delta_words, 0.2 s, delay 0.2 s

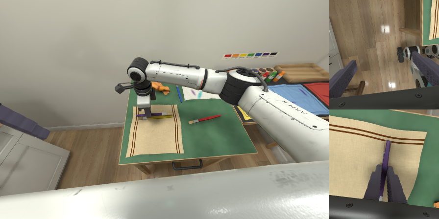R -82 473 311, 0 100 0, -7 0 100, 13. L -387 269 109, 0 100 0, 100 0 10, 128. Base. Head -6 54. Camera 1323, 0 81 58, 100 0 0

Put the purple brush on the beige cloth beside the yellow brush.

R down 10 tipaway 0 close 4 L right 0 B500500500 E499500
